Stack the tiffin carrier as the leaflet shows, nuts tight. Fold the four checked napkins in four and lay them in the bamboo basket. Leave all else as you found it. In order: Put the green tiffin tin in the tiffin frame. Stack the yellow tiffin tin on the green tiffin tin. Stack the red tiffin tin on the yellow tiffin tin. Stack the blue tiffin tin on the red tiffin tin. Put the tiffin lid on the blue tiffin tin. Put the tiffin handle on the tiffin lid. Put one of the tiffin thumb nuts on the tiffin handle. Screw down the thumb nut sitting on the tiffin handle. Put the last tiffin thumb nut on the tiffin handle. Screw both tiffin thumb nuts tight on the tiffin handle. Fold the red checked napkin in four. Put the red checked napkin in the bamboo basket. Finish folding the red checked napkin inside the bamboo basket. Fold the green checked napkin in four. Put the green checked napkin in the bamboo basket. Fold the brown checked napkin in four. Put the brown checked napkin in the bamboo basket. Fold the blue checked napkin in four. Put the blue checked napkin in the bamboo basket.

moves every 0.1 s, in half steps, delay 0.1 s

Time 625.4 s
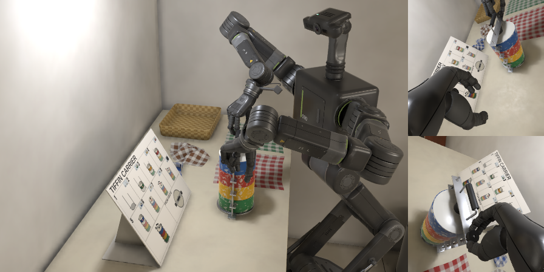C526 R533672607500600500419500441017t515529624i524561626m506562625r490540562l479540556e532594692 L525657511500600500547500412045t515483624i524424626m506423625r490460566l478461560e606631484

R500498503500556500500m500493497r500500497l500500498
R500498503500562500500
R500498503500564500500i498492498r500501497l500501498
R500498503500564500500
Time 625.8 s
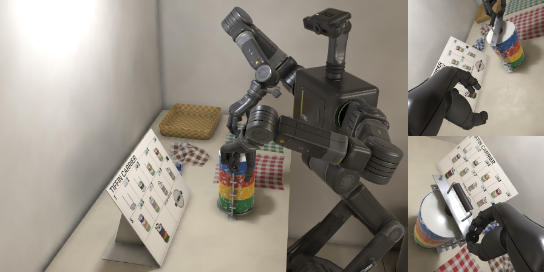C526 R533672607500600500403500475017t514529624i524560625m506562625r490540559l479540553e534587678 L525657510500600500547500412045t515483624i524424626m506423625r490460566l478461560e606631484

R500498503500564500500t503511497i498495498m500496498l500501498e518474427
R502498501500564500500r500501499
R502498501500564500500l500501499
R502498501500564500500r499501499
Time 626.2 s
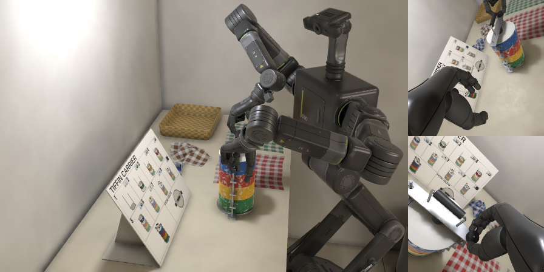C526 R533672607500600500402500518018t514529624i524561625m507563625r490541557l478541551e537583665 L525657511500600500547500412045t515483624i524423626m506423625r490460566l478461560e606631484

R500498503500564500500t503512497i499493498m499494498r499501499
R500498503500562500500t503514497i499492498m499493498r499502499
R500498503500562500500t503515496
R500498503500564500500
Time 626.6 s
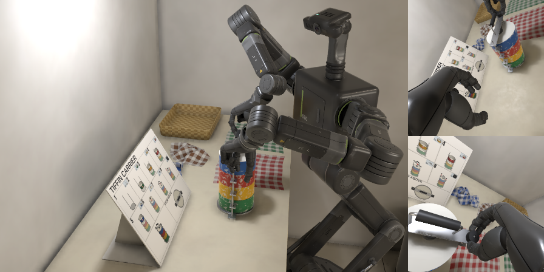C526 R533672607500600500418500557017t514529624i524561625m506562625r490542556l478542551e538583656 L525657511500600500547500412045t515483624i524424626m506423625r490460566l478461560e606631484

R502498501500564500500m500493497e508502462
R502498501500562500500t503513496m500494497
R500498503500560500500t503512497i499493498m500494498
R500498503500550500500t503513496i498492497
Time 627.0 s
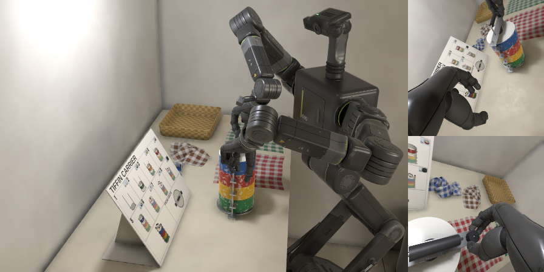C526 R533672607500600500449500586017t514530624i524561626m506563625r490543556l478542551e539584650 L525657511500600500547500412045t515483624i524424626m506423625r490460566l478461560e606631484

R500498503500538500500t503515496m500493497
R500498503500522500500t503513496
Rt503510497i499494498m500495498
hold
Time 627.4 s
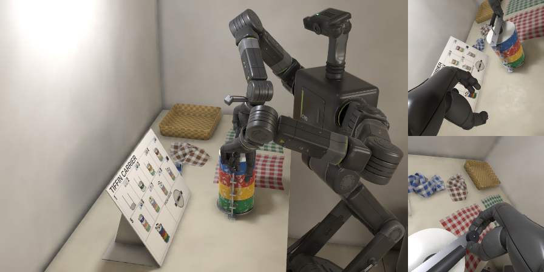C526 R533672607500600500470500596017t514529624i524561625m506562625r490543556l478542551e538585649 L525657511500600500547500412045t515483624i524424626m506423625r490460566l478461560e606631484

hold
Rt502506499i499497499m500498499
Rt499500500i499500500m500499500
Rt500499500i500501500m500501500
Rt500499500i500502500m500502500
R502498501t500498500i500502500m500502500
Rt500497500i500503500m500503500
Rt501495500i500507500m500506500r500499504l501498502
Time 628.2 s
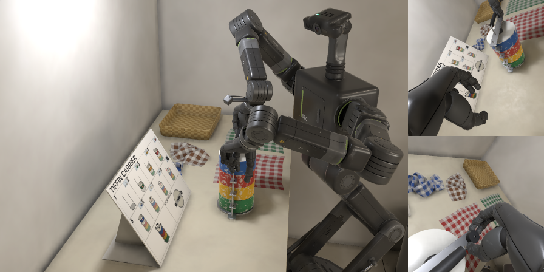C526 R533671607500600500470500595023t513526624i524564626m506566626r490543556l478542551e538585649 L525657511500600500547500412045t515483624i524424626m506423625r490460566l478461560e606631484

Rt501497500l501497503
Rr500498507l500499504
Rt501500500m500501500l500499503
R502498504500490500500r500501503
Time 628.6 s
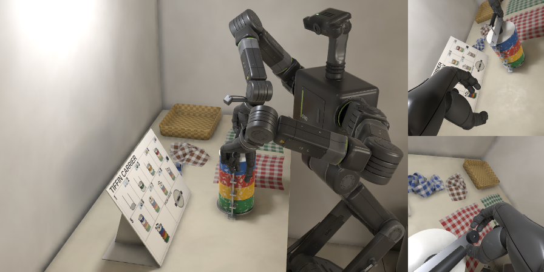C526 R533671607500600500470500595032t514523624i524570626m506571626r490541562l478540555e538585649 L525657511500600500547500412045t515483624i524424626m506423625r490460566l478461560e606631484

R502498504500474500500r500500502l500500502
R502498504500450500500r500500502l501500502e507490514
R500498503500426500500
R503498503500410500500l501500502
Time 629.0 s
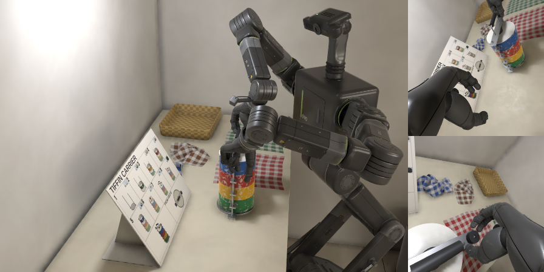C526 R533672607500600500443500582032t515523624i524570626m506571626r490541565l479539557e539584651 L525657511500600500547500412045t515483624i524424626m506423625r490460566l478461560e606631484

R503498503500406500500r500499501
R500498503498406499500l500500502
R500498503498406499500e489502571
R500498503500404500500
